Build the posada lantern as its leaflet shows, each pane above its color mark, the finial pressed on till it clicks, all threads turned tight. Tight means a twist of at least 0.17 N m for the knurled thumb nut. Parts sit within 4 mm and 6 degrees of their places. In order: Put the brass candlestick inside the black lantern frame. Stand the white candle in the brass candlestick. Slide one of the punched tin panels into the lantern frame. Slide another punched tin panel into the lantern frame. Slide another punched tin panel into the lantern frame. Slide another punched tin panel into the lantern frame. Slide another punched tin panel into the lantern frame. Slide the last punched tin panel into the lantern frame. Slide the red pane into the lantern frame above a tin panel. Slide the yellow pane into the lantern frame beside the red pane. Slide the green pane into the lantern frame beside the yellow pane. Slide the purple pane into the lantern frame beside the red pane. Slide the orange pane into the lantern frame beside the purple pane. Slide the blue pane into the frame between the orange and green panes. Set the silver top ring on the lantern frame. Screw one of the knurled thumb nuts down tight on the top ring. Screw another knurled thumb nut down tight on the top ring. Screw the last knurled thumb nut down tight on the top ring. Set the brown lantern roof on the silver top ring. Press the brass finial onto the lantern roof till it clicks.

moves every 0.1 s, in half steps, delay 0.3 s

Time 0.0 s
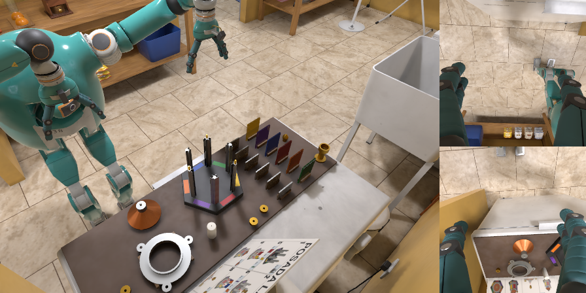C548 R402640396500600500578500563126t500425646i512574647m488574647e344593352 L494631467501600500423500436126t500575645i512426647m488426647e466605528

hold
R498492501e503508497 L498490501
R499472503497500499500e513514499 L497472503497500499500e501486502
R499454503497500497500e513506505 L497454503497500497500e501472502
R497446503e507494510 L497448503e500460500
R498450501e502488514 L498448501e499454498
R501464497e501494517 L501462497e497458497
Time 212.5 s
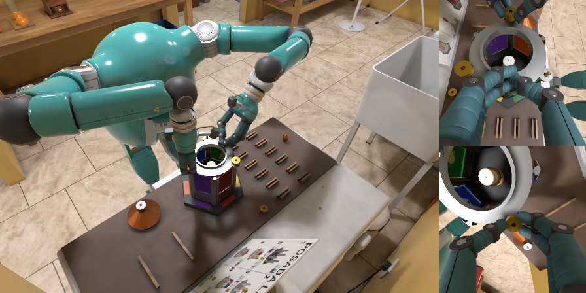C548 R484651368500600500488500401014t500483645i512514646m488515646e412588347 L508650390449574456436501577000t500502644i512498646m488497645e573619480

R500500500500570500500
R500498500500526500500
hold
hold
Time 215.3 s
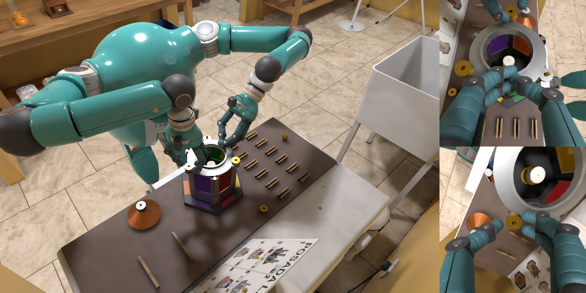C548 R483650368501600500600499494026t500478646i512521647m488521647e413596344 L508650390449574456436501577000t500502644i512498646m488497645e573619480

R501500497500388500500
R502502499500386500500
R502502499500386500500e505516496
R502500499500386500500
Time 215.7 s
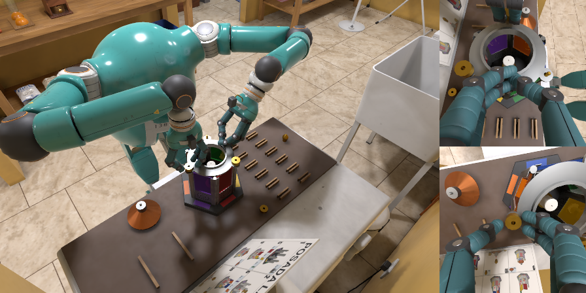C548 R483650368500600501571499571026t500478646i512521647m488521647e414600343 L508650390449574456436501577000t500502644i512498646m488497645e573619480

R502500499499386498500
R500504500499388498500e503514497
R500504500500388500500
R502506499498386501500
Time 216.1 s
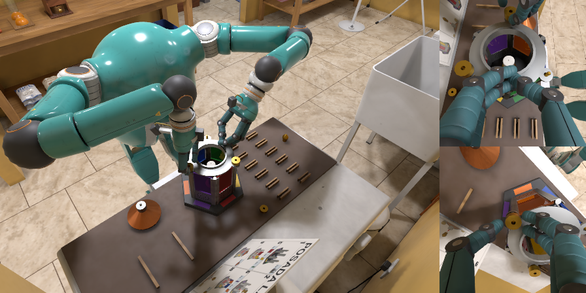C548 R484650368500600501493499600026t500478646i512521647m488521647e415604342 L508650390449574456436501577000t500502644i512498646m488497645e573619480

R502508499500394500500e505516498
R501506502500434500500e502506499
R500502500500476500500
hold
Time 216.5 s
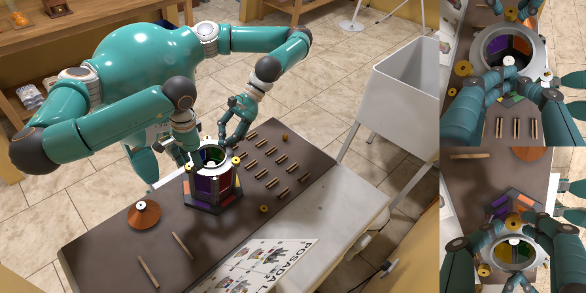C548 R484651368500600500421500562026t500478646i512521647m488521647e416607341 L508650390449574456436501577000t500502644i512498646m488497645e573619480

hold
hold
hold
R502502499
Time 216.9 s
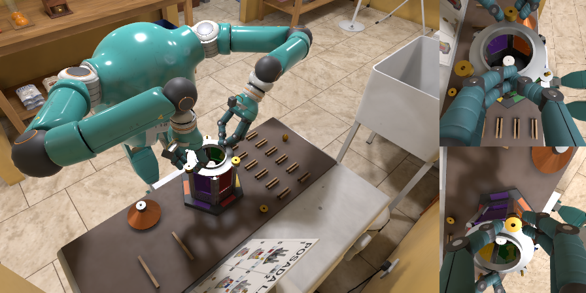C548 R484652368500600500411500545026t500478646i512521647m488521647e416608341 L508650390449574456436501577000t500502644i512498646m488497645e573619480

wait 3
R500500500500502500500t500505500i500494500m500494500
R500500500500504500500
R499500498500506500500t500505500
R501502497500510500500t500501500i500494500m500494500
R502502499500522500500i500499500m500494500
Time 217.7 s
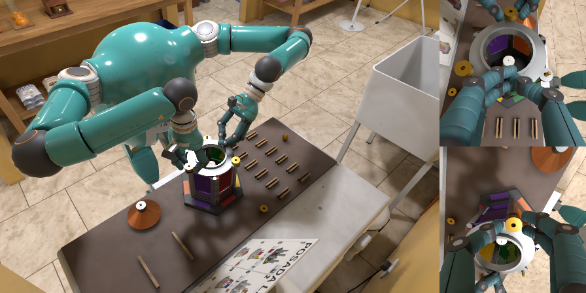C548 R484652368500600500412500547020t500481646i512518647m488518647e416608341 L508650390449574456436501577000t500502644i512498646m488497645e573619480

R500500500500536500500t500508497i500494498m500494498
R499502498500568500500t500515494i500489495m500490495
R501502497500598500500t500521490i500484493m500486493e495486502
R499500498500610500500t500520491i500485494
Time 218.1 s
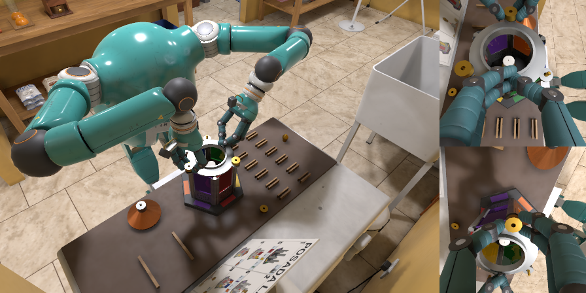C548 R484652368500600500420500561017t500481646i512516647m488515648e416607341 L508650390449574456436501577000t500502644i512498646m488497645e573619480

R499500498500612500500m500486494
R500500500500614500500e493482503
R500498500500614500500
R500498500500614500500
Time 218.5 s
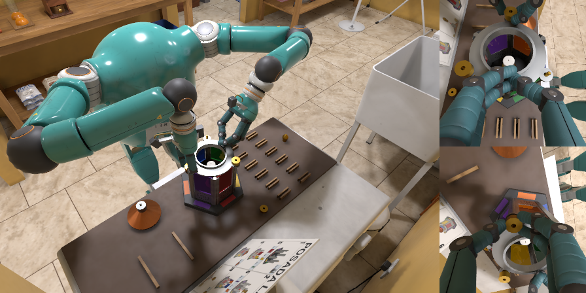C548 R484652368500600500485500599014t500484645i512514646m488514646e415605341 L508650390449574456436501577000t500502644i512498646m488497645e573619480

R500498500500614500500e498482505
R500500500500614500500
R500500500500614500500
R500498500502614499500e496480506
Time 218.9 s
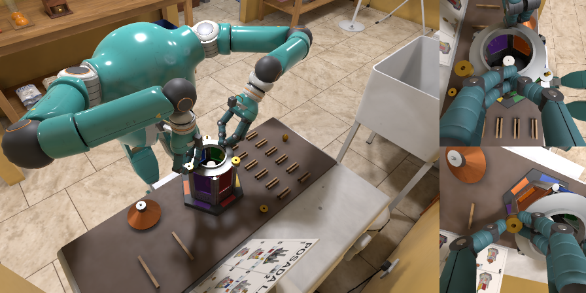C548 R483652368500600500565500576014t500484645i512514646m488514646e414601342 L508650390449574456436501577000t500502644i512498646m488497645e573619480

R500498500500614500500
R500498500500614500500
R502498499500614500500
R502500499500614500500e499482507
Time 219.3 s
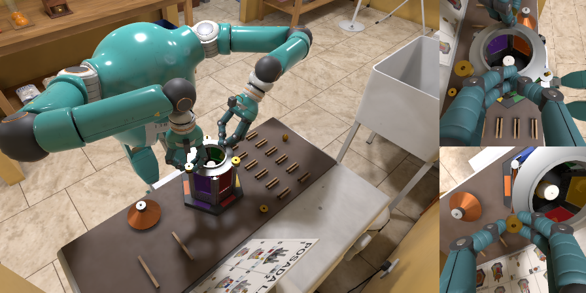C548 R483652368500600500600500502014t500484645i512514646m488514646e413597343 L508650390449574456436501577000t500502644i512498646m488497645e573619480

R502500499500612500500
R502498499500602500500
R502500499500586500500e498486505
R497500497500552500500i500489495m500482493
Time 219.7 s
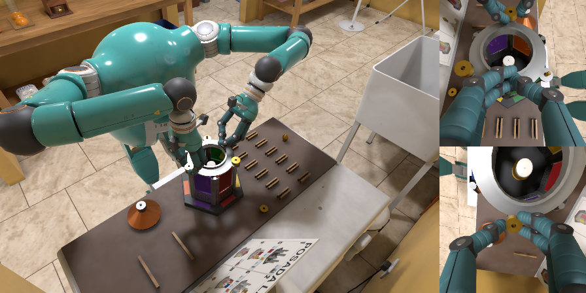C548 R483652368500600500569500427014t500483645i512514646m488515646e413594345 L508650390449574456436501577000t500502644i512498646m488497645e573619480

hold
R497500497501504502500
L501508502
hold
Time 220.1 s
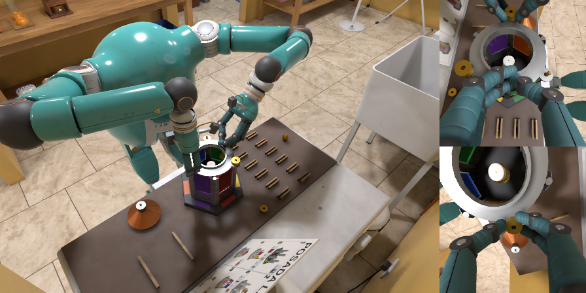C548 R484652368501600500534500406013t500484645i512511646m488517647e413592345 L508650390449574456436501577000t500502644i512498646m488497645e573619480

R497500499500508500500
R497500499500546500500
R499500498500580500500t500518492i500492496m500481492e497482508
R499500498500562500500
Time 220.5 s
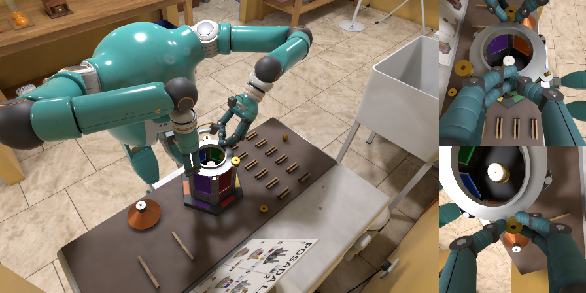C548 R484652368500600500532500405013t500484645i512511646m488517647e413592345 L508650390449574456436501577000t500502644i512498646m488497645e573619480

hold
R495498498501506502500i500496498m500480491
hold
Lt500495498i500504498m500503499
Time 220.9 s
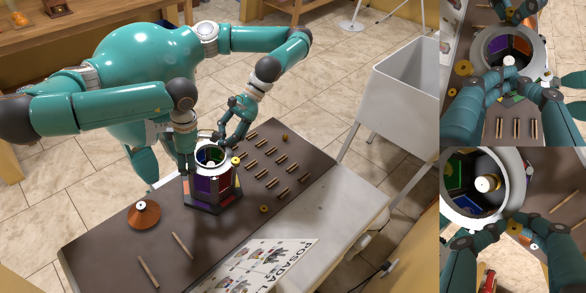C548 R484652368501600500493500400011t500484645i512508644m488517647e413590346 L508650390449574456436501577000t500502644i512498646m488498645e573619480

Rt500514494i500498499m500484494
R496500500500496500500t500505499i500499500m500495499 Lt500494497i500505498
R496498500500492500500t500499500i500501500m500501500 Lm500504499
R495498498500482500500t500498500i500502500m500502500 Lt500493496i500506497
R497500497501466502500t500497499i500503499m500503499 Lt500492496i500507497m500505498
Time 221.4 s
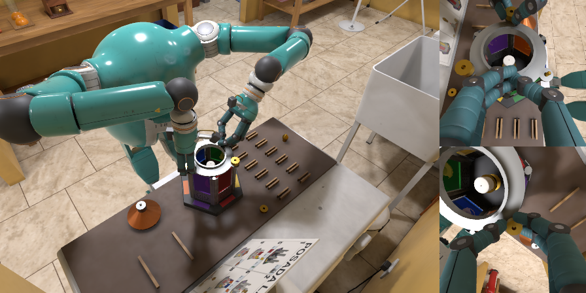C548 R484652368501600500493500400012t500484645i512508644m488517647e413589346 L508650390449574456436501577000t500503644i512497646m488498645e573619480

R497500499501440502500t500497500i500504500m500504500 Lt500491496
R497502499500424500500t500498499m500503500 Li500508497m500506498
R497502499500446500500i500503500 Li500507497
Lt500493497i500506498m500504499
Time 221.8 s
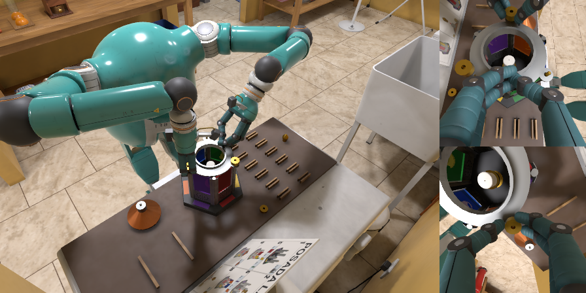C548 R484652368500600501519501402019t500480645i512512644m488520647e413591346 L508650390449574456436501577000t500502644i512498646m488498645e573619480

Rt500501500i500501500 Lt500495498i500505498m500503499
Li500504498
Rt500502501i500500502m500495500 Lt500496498m500502499
Rt500503501m500494500 Li500503498
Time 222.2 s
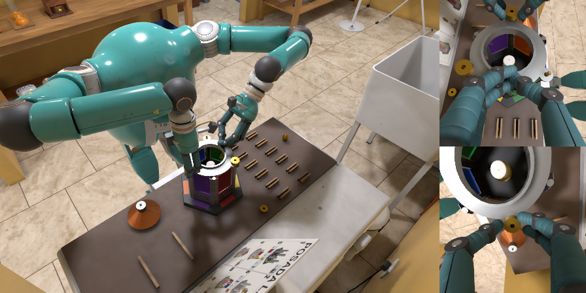C548 R483652368500600500541500409022t500479645i512514645m488522647e412593345 L508650390449574456436501577000t500503645i512497646m488498645e573619480

R498500501t500504501i500499502 Li500504498
R498500501500502500500t500499500i500496501m500494500 Lt500494497i500505497m500504499
Ri500498500m500497500 Lt500493496i500506497
R500502500500502500500t500508497i500495498m500494498 Lm500505498
R501502502500510500500t500516494i500490495m500489495 Li500506497
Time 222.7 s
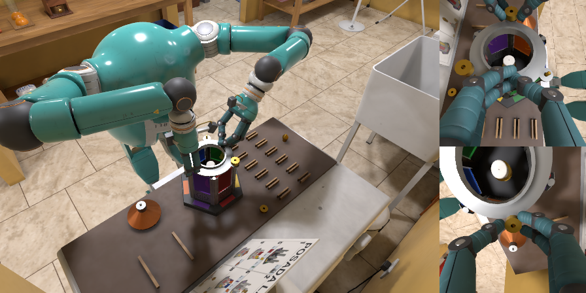C548 R483652368500600500541500409018t500481646i512515647m488517647e412592345 L508650390449574456436501577000t500503644i512497646m488497645e573619480

R501500502500548500500t500521491i500486493m500485493 Lt500492496i500507497m500505498
R503500501500580500500t500519492e500480509 Lt500491496m500506498
R502500499500562500500i500486494m500486494 Li500508497
Ri500488496m500484494 Li500507497
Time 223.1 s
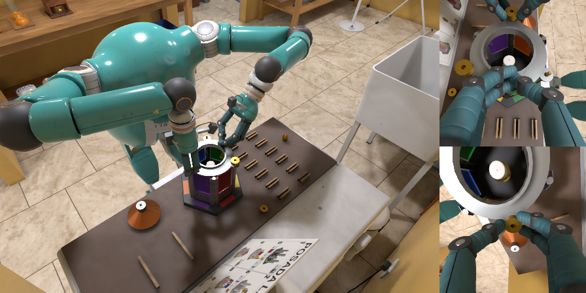C548 R483652368500600500526500403013t500483645i512513646m488515646e412592345 L508650390449574456436501577000t500502644i512498646m488498645e573619480

Lt500494497i500505498m500504499
Ri500490496 Lt500495498i500504498m500503499
Rt500514495i500492497m500487496
Rt500505499i500497499m500496499
